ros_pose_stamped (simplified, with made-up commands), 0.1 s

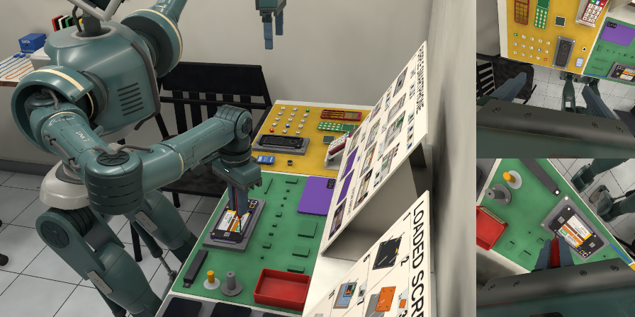R 393 -138 95, -1 0 -100, -83 56 1, 14. L 365 338 320, 0 0 -100, 0 -100 0, 110. Base. Camera 698 -992 759, -28 81 -51, 95 29 -7
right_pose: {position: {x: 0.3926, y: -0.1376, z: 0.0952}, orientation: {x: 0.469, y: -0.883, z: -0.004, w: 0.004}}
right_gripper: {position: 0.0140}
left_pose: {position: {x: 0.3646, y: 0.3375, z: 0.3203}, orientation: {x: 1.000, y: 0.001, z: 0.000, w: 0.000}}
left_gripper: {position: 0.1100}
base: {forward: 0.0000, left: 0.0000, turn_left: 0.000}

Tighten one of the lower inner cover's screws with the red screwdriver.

right_pose: {position: {x: 0.3929, y: -0.1379, z: 0.0933}, orientation: {x: 0.233, y: -0.972, z: -0.002, w: 0.006}}
right_gripper: {position: 0.0000}
left_pose: {position: {x: 0.3649, y: 0.3375, z: 0.3203}, orientation: {x: 1.000, y: 0.001, z: 0.000, w: 0.000}}
base: {forward: -0.0001, left: 0.0000, turn_left: 0.000}
